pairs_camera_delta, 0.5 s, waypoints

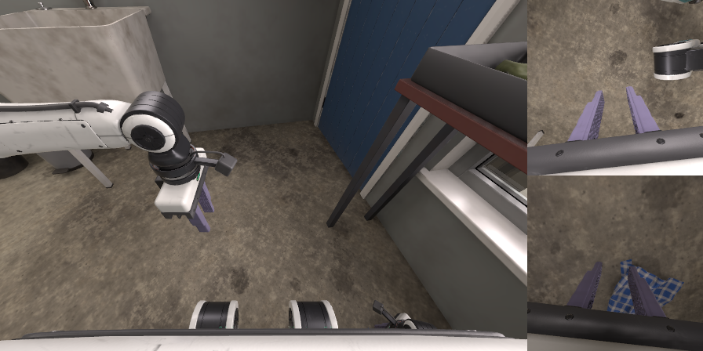R 396 572 631, 0 66 75, 85 -39 35, 46. L -138 102 422, 0 66 75, 0 75 -66, 40. Base. Head 0 49. Camera 977, 0 -66 -75

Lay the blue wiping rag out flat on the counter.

R: position x=+45 y=+50 z=+48 rotation rx=+0.0 ry=+3.7 rz=+4.5 grip=+10 | base forward=+0 left=+0 turn_left=+0.0
